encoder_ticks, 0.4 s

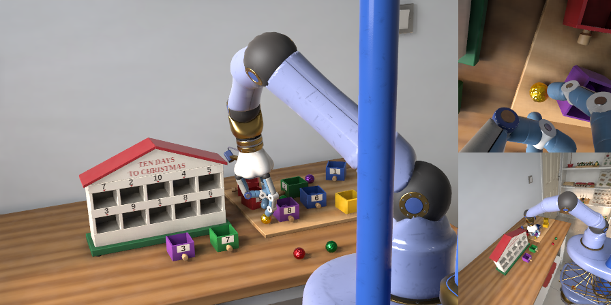R joints -52 46 -50 98 32 57 91, 517 109 50, -3 -12 -99, -18 -98 13, 36, tips 0 29 102, 21 12 147, -21 12 147. Torso joints 475. Base. Camera -856 625 683, 90 -29 -32, -32 -95 -5
1458,2568,1477,3160,2417,2696,3089,36,0,29,102,21,12,147,-21,12,147,475,0,0,2048

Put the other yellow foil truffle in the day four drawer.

1466,2588,1488,3166,2436,2674,3078,36,0,29,102,22,12,148,-22,12,146,475,0,0,2048
